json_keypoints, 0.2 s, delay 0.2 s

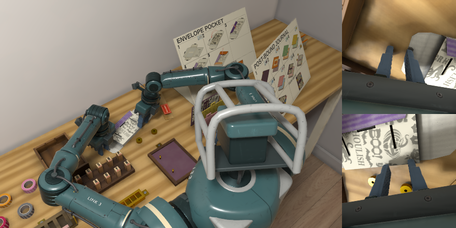R 546 -52 31, 9 25 -97, 35 -92 -20, 32. L 536 144 14, 8 3 -100, 33 -94 0, 22. Base. Camera -224 403 1010, 54 -42 -72, -62 -79 0
{"right": {"points": [535.7, -81.5, 146.5, 537.0, -27.9, 36.0, 555.3, -75.8, 25.4]}, "left": {"points": [526.3, 140.3, 133.7, 543.0, 123.8, 14.1, 529.1, 163.6, 14.1]}, "base": [0.0, 0.0, 0.000]}

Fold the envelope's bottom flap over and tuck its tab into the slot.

{"right": {"points": [536.2, -81.4, 141.2, 536.5, -27.4, 30.9, 554.8, -75.3, 19.9]}, "left": {"points": [523.6, 149.5, 135.4, 540.2, 132.8, 15.8, 526.1, 173.2, 15.8]}}
